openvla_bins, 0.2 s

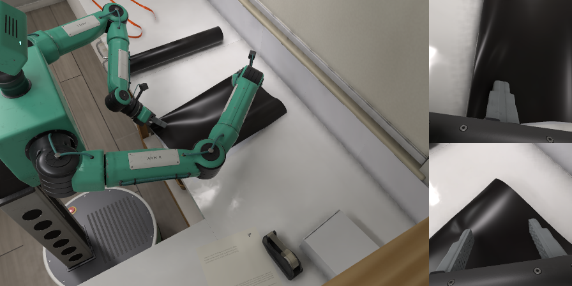R 122 -250 1470, -3 -10 99, 100 -4 2, 78. L -203 -74 1419, 70 39 60, 49 35 -80, 0. Camera 1134, -1 -58 -82

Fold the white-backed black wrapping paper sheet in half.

142 136 123 124 148 160 174 128 128 128 128 128 128 1
